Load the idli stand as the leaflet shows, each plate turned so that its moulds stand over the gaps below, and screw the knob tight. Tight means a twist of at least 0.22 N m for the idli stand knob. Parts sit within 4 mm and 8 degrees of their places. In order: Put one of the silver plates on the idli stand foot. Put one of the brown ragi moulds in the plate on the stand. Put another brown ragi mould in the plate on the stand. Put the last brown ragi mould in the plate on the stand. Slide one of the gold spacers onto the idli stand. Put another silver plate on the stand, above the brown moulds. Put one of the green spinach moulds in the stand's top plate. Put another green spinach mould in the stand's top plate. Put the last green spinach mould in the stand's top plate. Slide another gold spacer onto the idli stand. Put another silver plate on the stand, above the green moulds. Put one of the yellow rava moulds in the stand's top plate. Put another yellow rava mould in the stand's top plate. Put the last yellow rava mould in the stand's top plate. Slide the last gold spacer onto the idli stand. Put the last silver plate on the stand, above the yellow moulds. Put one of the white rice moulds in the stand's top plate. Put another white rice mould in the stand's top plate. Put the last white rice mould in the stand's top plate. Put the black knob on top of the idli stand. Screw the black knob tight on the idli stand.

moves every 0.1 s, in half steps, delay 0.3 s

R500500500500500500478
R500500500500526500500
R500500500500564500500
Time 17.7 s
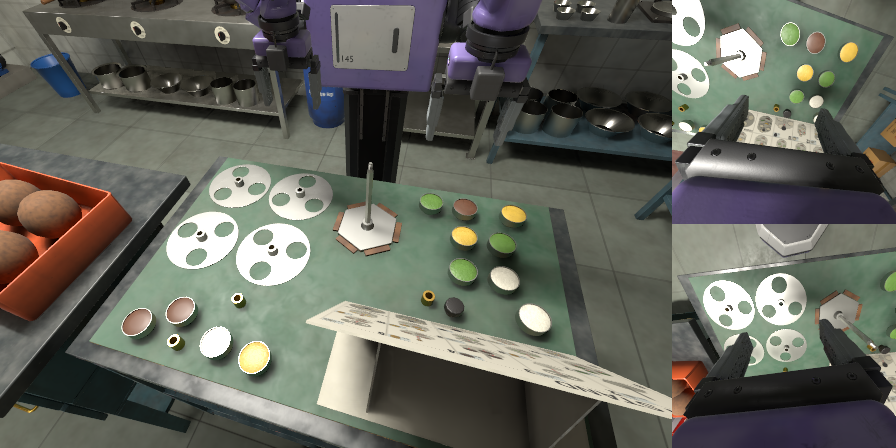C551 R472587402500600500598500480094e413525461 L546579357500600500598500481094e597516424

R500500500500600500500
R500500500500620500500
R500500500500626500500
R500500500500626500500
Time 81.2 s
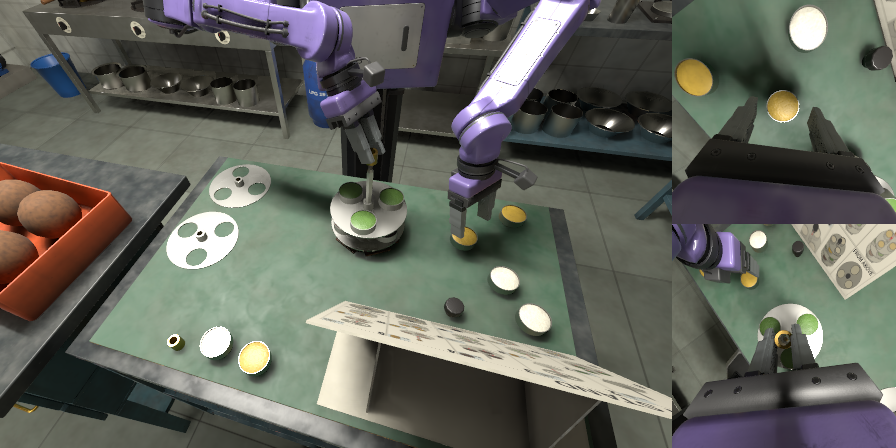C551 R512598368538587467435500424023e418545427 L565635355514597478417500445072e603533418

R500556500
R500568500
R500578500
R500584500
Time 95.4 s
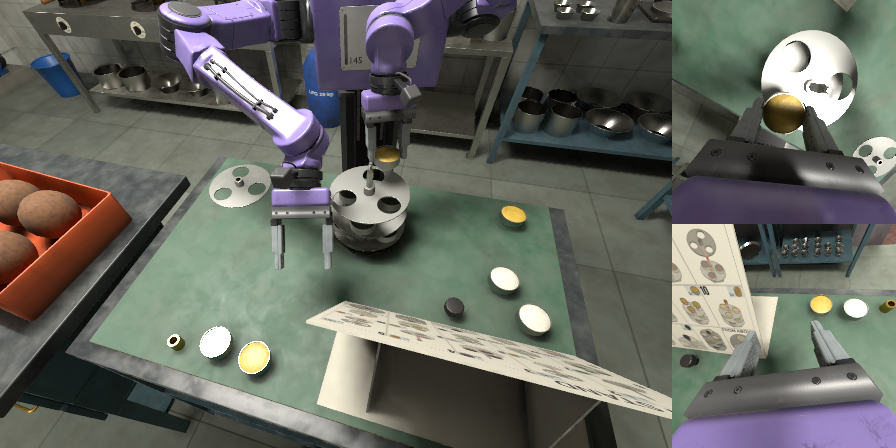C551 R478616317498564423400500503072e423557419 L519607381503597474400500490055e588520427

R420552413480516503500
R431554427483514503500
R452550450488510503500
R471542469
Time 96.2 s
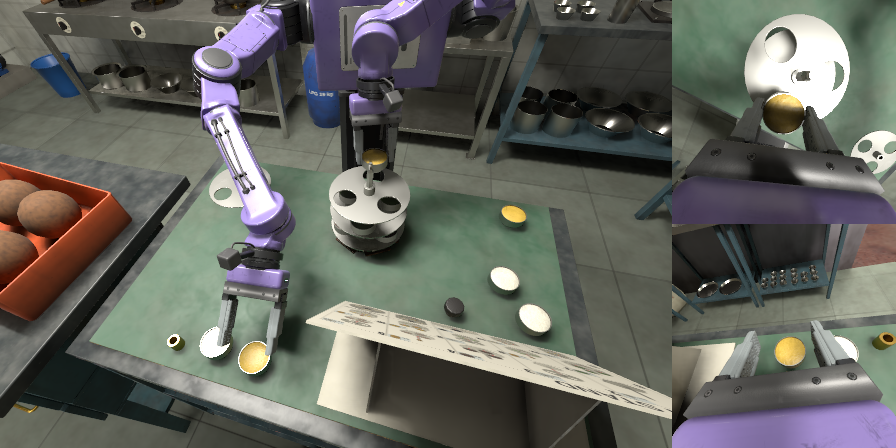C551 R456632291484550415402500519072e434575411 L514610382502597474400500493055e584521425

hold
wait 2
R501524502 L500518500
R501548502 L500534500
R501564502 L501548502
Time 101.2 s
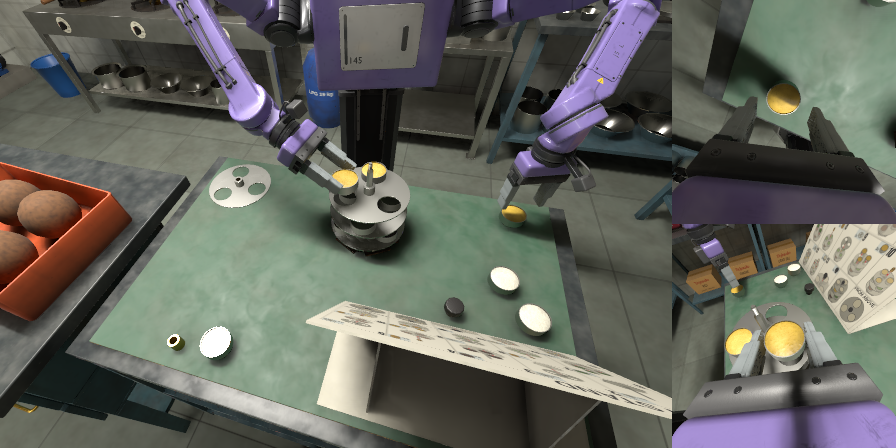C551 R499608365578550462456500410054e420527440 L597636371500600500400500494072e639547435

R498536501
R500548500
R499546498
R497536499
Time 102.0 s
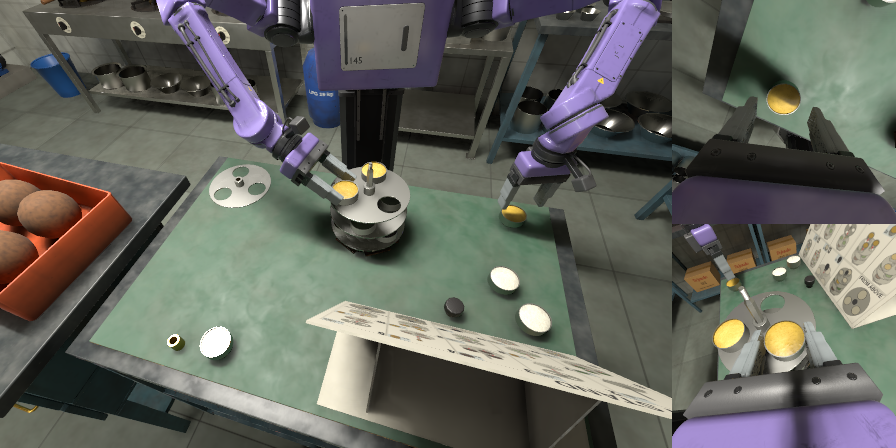C551 R499616365578550462456500410054e417533436 L597636371500600500400500494072e639547435

hold
hold
R498500501
R488496507500498500500
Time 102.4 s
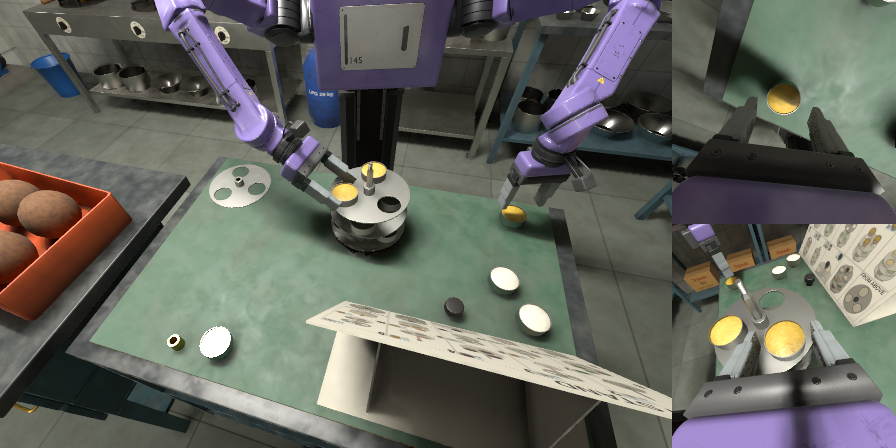C551 R499617365578550462456500410072e417535435 L597636371500600500400500494072e639547435

R478490514500494500500
R468486520500484500500
R464484525500472500500
R460482530500462500500
R457482534501454502500
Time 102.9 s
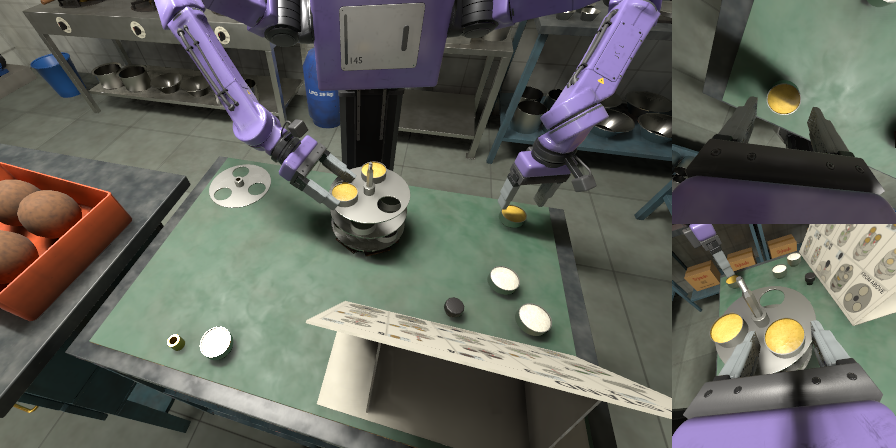C551 R498617366578550463457500410072e417534436 L597636371500600500400500494072e639547435

R454482536501450502500
R451484538501448502472
R448488537500450500500e509504487
R447490536502450499500e506512482
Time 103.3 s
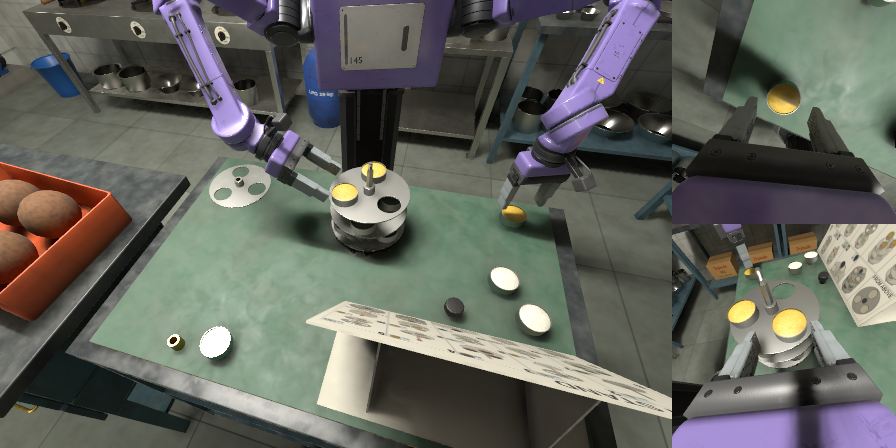C551 R491614371584550478474500403072e419529438 L597636371500600500400500494072e639547435

R447496533502450499500e502520477
R448502530501448502500
R447510528501448502500
R445514525500448500500
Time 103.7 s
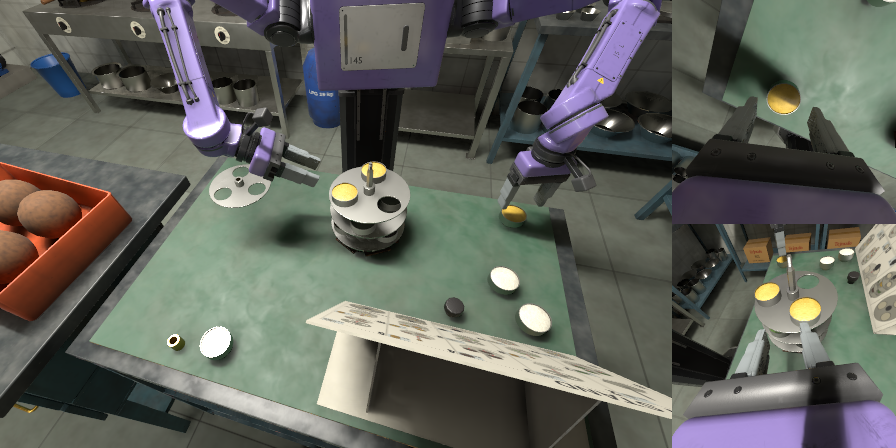C551 R483611376587550502503500400044e421529437 L597636371500600500400500494072e639547435

R442518524500450500500
R441522523500450500500
R440524521500450500500
R442524520502450499500
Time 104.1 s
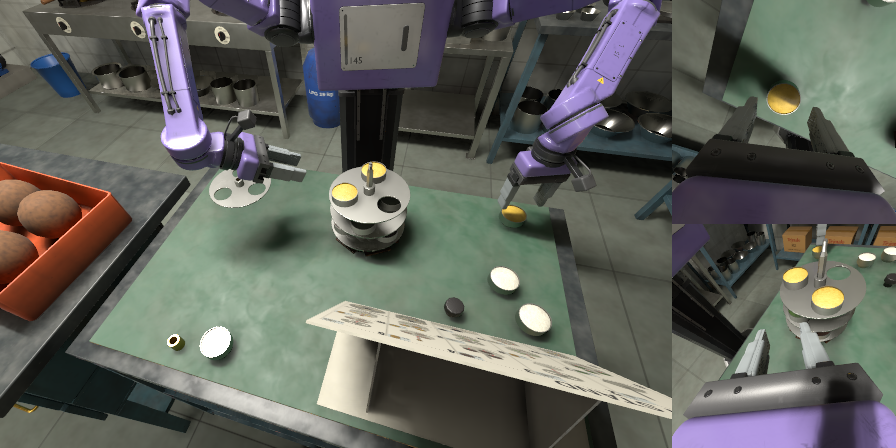C551 R474612381582550527531500405044e421533432 L597636371500600500400500494072e639547435

R440524521502450499500
R440522521500450500500
R439524519500450500500
R439522519500450500500
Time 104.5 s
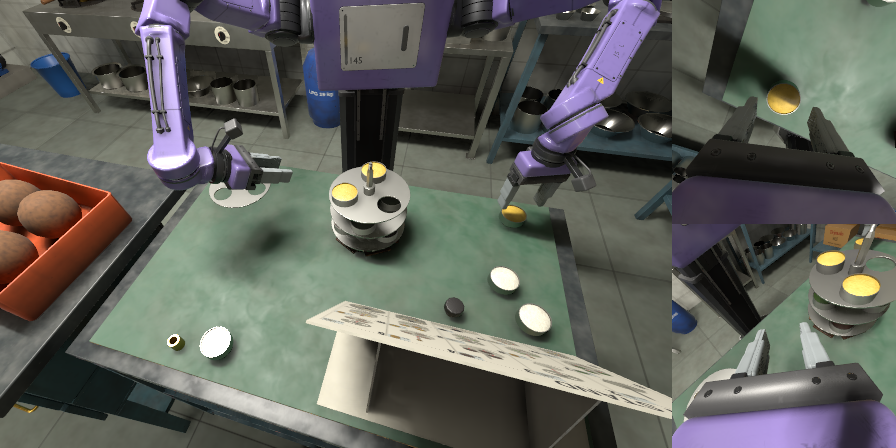C551 R464616384571550549557500418044e422540426 L597636371500600500400500494072e639547435

R438524518500450500500
R438522518500450500500
R438524518500450500500
R438522518500450500500
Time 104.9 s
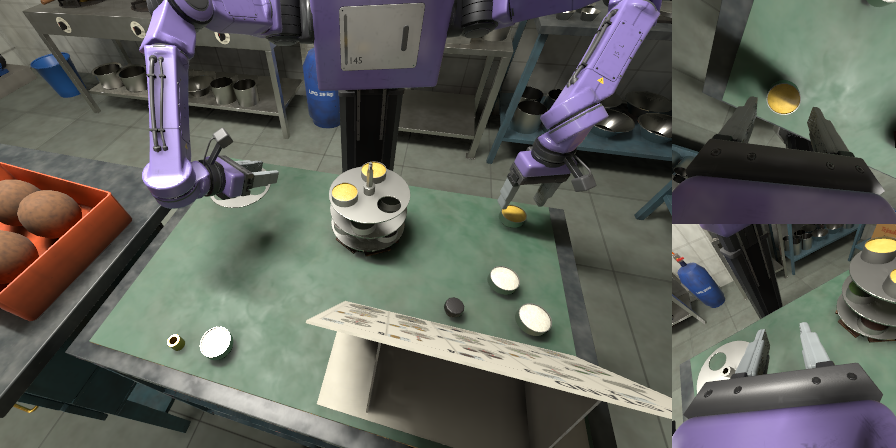C551 R453620387555550567578500437044e425547421 L597636371500600500400500494072e639547435

R437524516500450500500
R436522514500448500500
R435522512501448502500
R436522511501448502500
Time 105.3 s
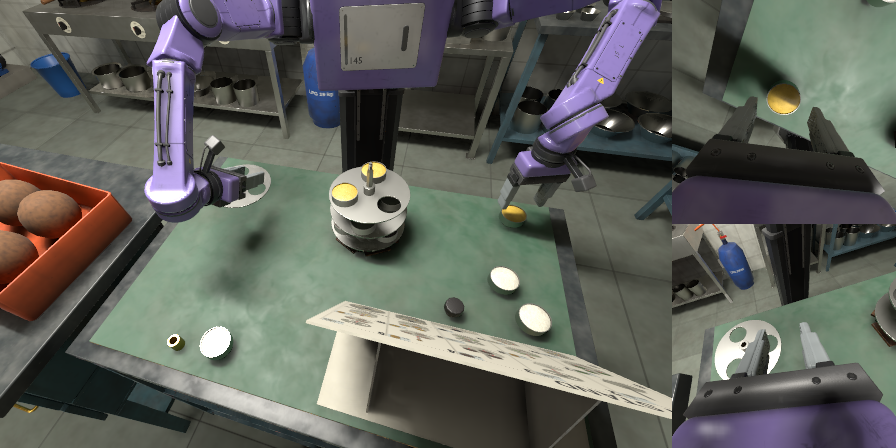C551 R443623390534550580592500461044e428552417 L597636371500600500400500494072e639547435

R439522508498450501500
R441520504498450501500
R447516495500450500500
R455512488500452500500
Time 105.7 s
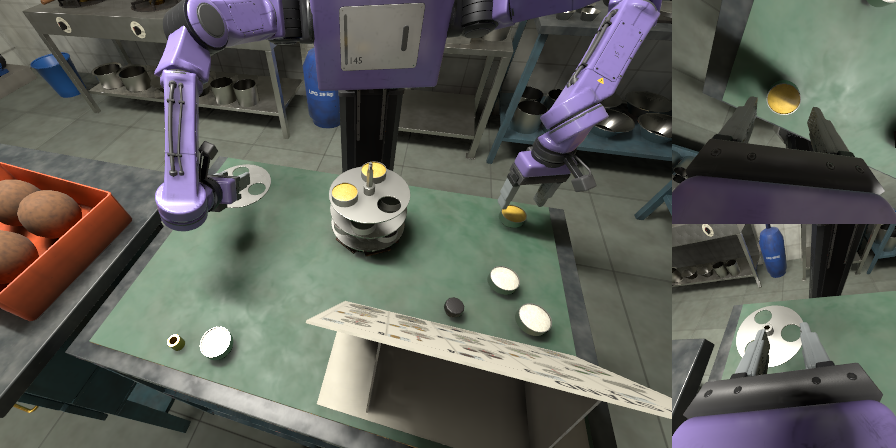C551 R432627392509550586599500490044e431555415 L597636371500600500400500494072e639547435

R471508487500466500500
R485504491
hold
hold
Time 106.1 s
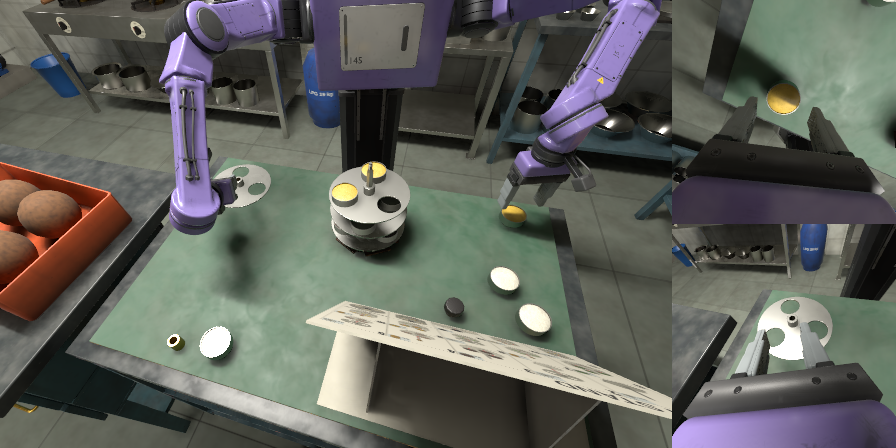C551 R423630391484550585598500518044e430557415 L597636371500600500400500494072e639547435

hold
R492500484500484500500e521498492
R484500467500468500500e533502484
R479500452500454500500
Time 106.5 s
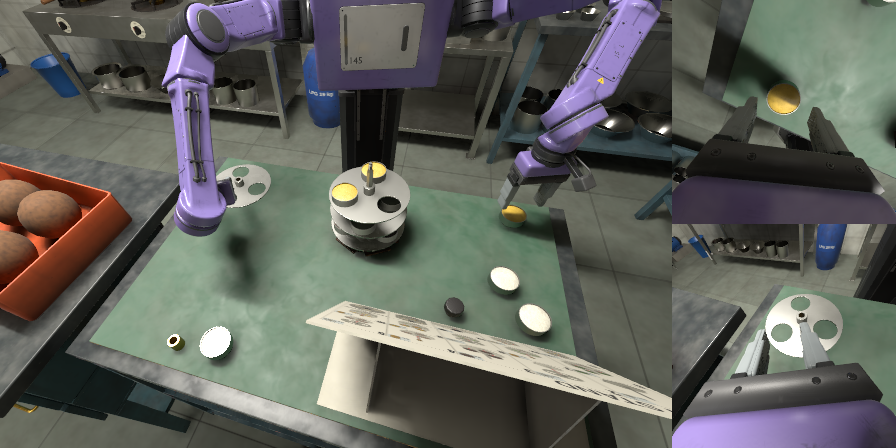C551 R421631390478550584597500526044e430558415 L597636371500600500400500494072e639547435

R481500443500452500500
R481498439500450500500
R481498436500450500500e525514487
R483496435498450501500
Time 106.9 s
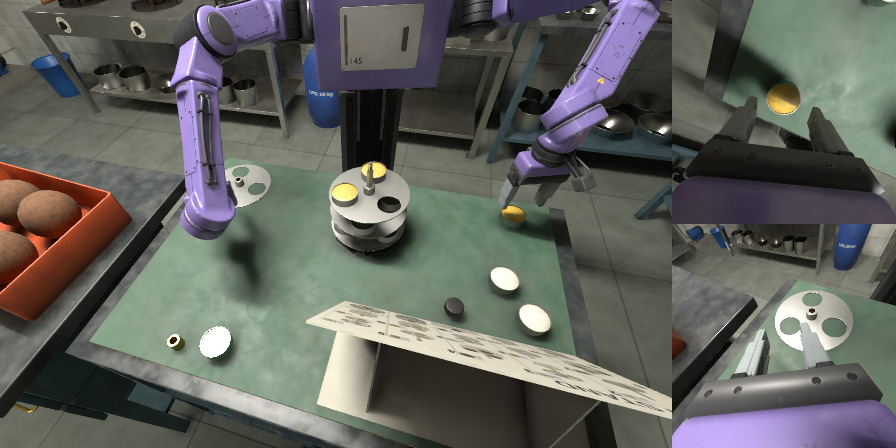C551 R418631385464550579591500542044e434558413 L597636371500600500400500494072e639547436

R486496433498450501500
R486496433498450501500
R486498433500448500500
R485498431500448500500
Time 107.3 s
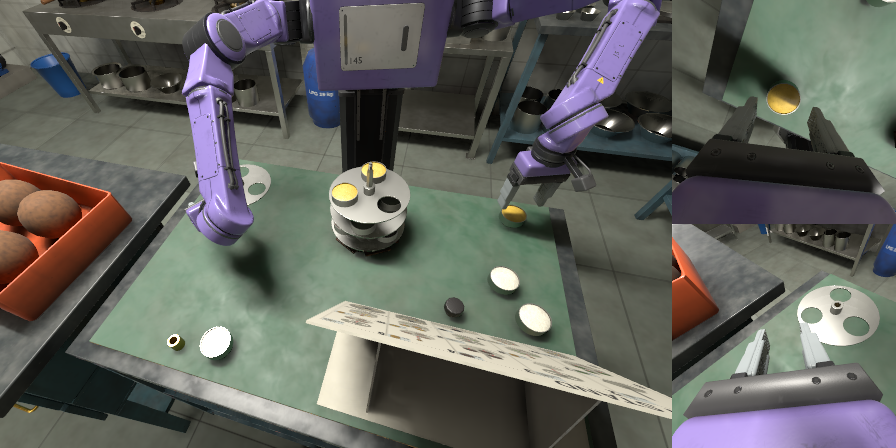C551 R416630374443550565575500566044e438561411 L597636371500600500400500494072e639547435

R487496430500448500500
R487496430500450500500e489510505
R490496431500450500500
R490498431498450501500
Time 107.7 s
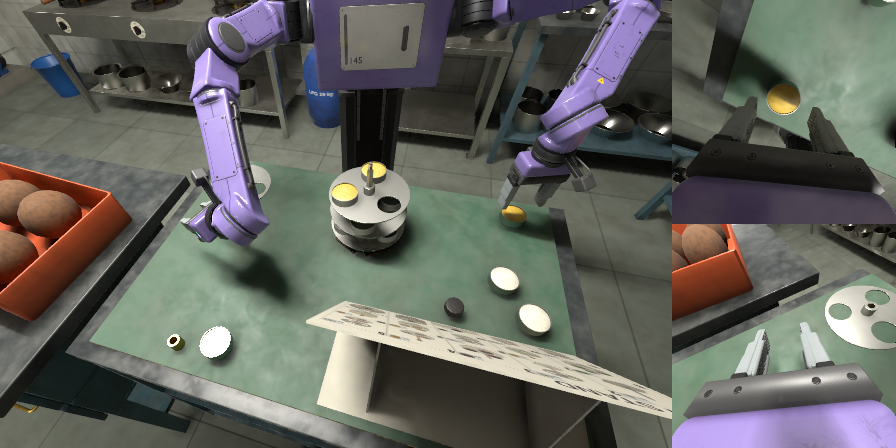C551 R414630363427550546554500584044e440563410 L597636371500600500400500494072e639547435

R490498431498450501500
R492498430498448501500
R493498429500448500500
R495496428499448498500
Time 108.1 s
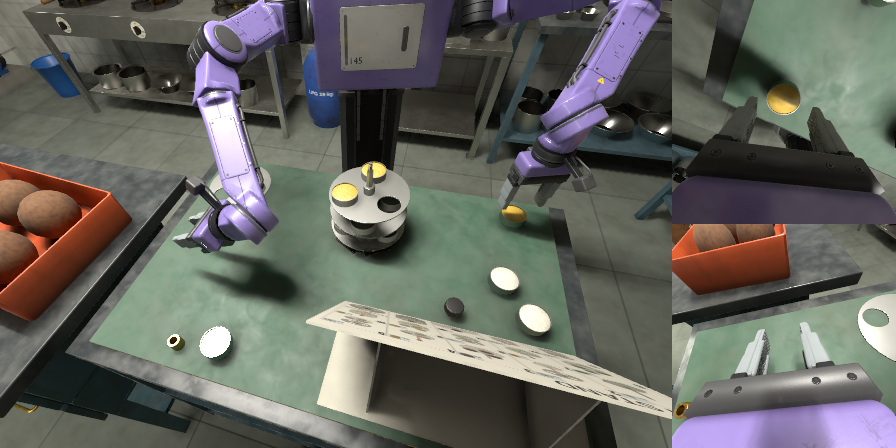C551 R412629351417550524528500596044e438564410 L597636371500600500400500494072e639547436

R498498428499450498500e479500508
R498498428499450498500
R500498429500450500500
R499498430498448501500
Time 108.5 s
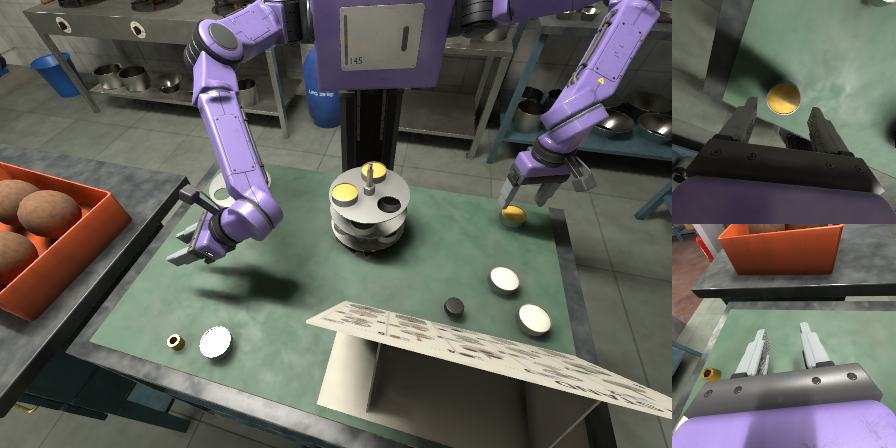C551 R412629339413550500499499600044e437564411 L597636371500600500400500494072e639547436

R500498429497448499500
R501498431497448499500
R503498430499450498500e479498511
R503498430500450500500e478500514
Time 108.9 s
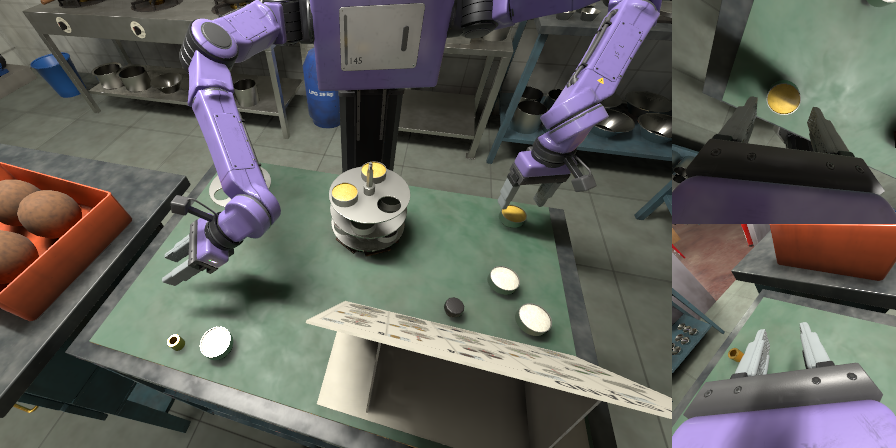C551 R412629327417550475471499596044e434564412 L597636371500600500400500494072e639547436

R504498431500448500500e478504509
R504500434500448500500e479502511
R505502436499448498500e479504511
R505506440499450498500
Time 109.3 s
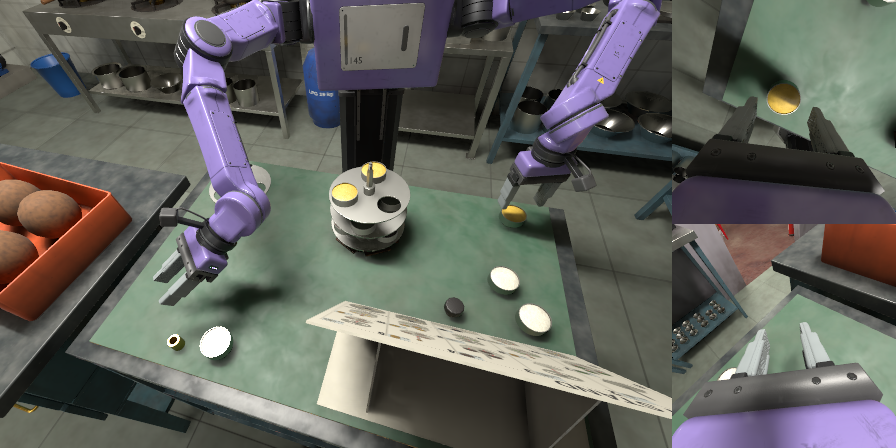C551 R413629316427550453445500584044e431563413 L597636371500600500400500494072e639547435

R505512447499450498500
R507518458499454498500
R505522471499458498500
R504528481499470498500
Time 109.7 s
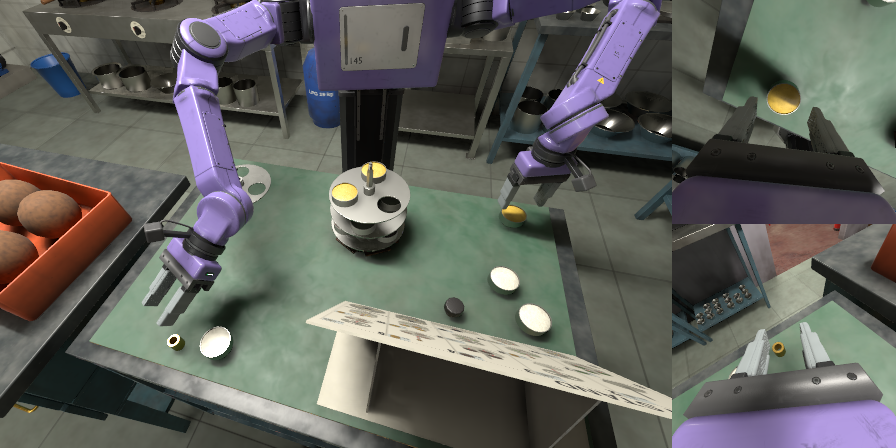C551 R414629305444550434424499565044e428564415 L597636371500600500400500494072e639547436

R503530489499480498500
R500524493
hold
hold
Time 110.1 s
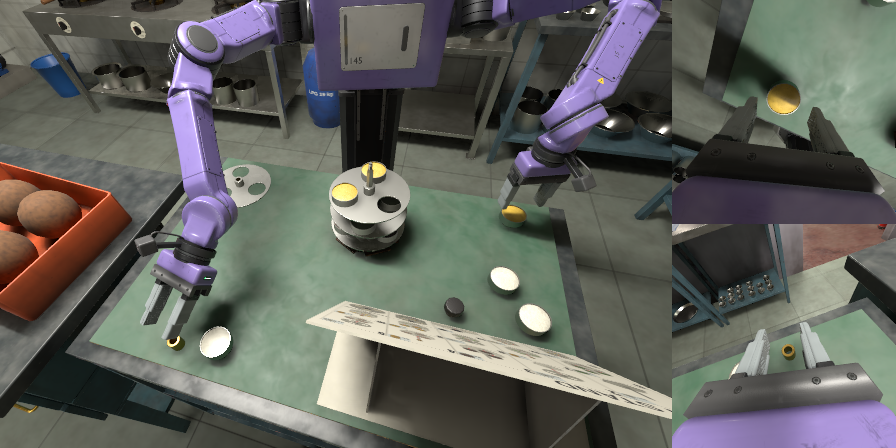C551 R415633300460550424412500547044e426566416 L597636371500600500400500494072e639547435

hold
hold
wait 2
L500522500
L500544500
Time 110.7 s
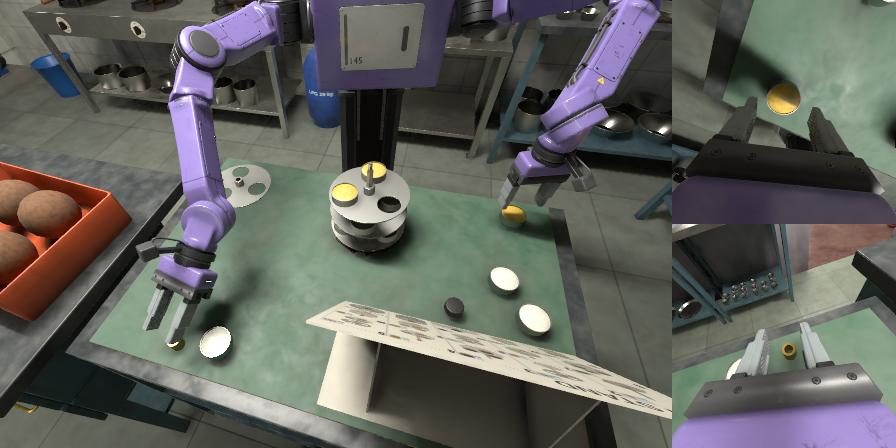C551 R415635299462550422410500544044e426568415 L597636371500600500400500494072e639547435

L501560502
L500558500
L500544500
L500528500
hold
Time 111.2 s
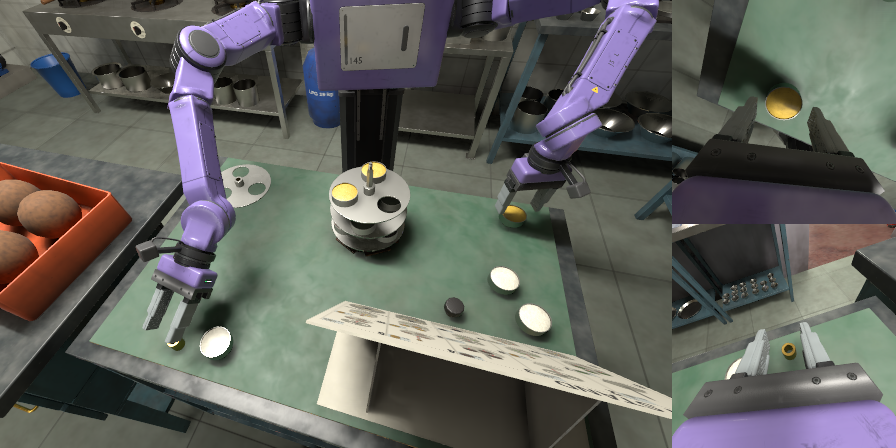C551 R415635299462550422410501544044e426568415 L597641371500600500400500494072e638549434

hold
hold
hold
L500500500500500500460
